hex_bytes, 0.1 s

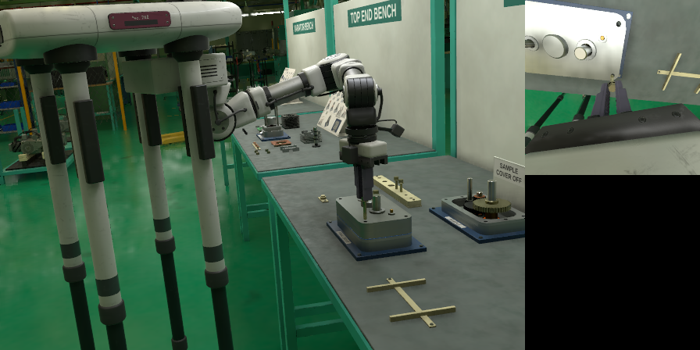R 198 345 1173, 0 100 0, 47 0 -88, 12. Base. Camera 1309, -2 23 97, 100 9 0

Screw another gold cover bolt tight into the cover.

807802820800800800FF1800800800
